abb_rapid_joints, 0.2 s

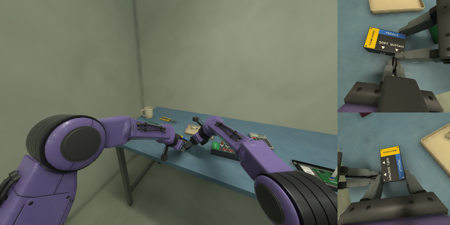R joints 121 -16 4 39 54 -65 141, 710 39 36, 31 53 -79, 87 -50 0, 60. L joints 144 0 16 87 15 -25 -21, 664 83 18, 54 -31 -78, -50 -87 0, 11. Torso joints 496. Camera 140 23 451, 90 23 -37, 25 -97 0
T_ROB_R: MoveAbsJ [120.7,-16.3,4.3,39.2,53.8,-65.0,140.6], vmax, fine, tool0;
T_ROB_R: g_MoveTo 59.6;
T_ROB_L: MoveAbsJ [143.9,0.2,15.9,86.6,14.9,-25.1,-20.6], vmax, fine, tool0;
T_ROB_L: g_MoveTo 11.4;
Set_torso [495.9];

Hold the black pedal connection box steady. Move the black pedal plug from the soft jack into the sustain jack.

T_ROB_R: MoveAbsJ [120.7,-16.3,4.3,39.2,53.8,-65.1,140.6], vmax, fine, tool0;
T_ROB_R: g_MoveTo 69.6;
T_ROB_L: g_MoveTo 21.4;
